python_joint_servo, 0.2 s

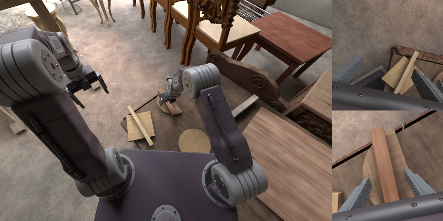R joints -24 60 87 10 13 -15, 530 29 410, 30 17 -94, 49 -87 0, 75. L joints 27 18 102 0 60 18, 374 351 639, 0 0 -100, 71 -70 0, 110. Torso joints 268. Camera 9 5 1165, 51 3 -86, 5 -100 0
right.servo_j([-0.412, 1.045, 1.527, 0.171, 0.224, -0.256])
right.gripper.move(0.075)
left.servo_j([0.479, 0.307, 1.787, -0.001, 1.046, 0.310])
left.gripper.move(0.110)
torso.move(0.268)

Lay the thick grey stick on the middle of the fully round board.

right.servo_j([-0.404, 0.977, 1.581, 0.145, 0.239, -0.221])
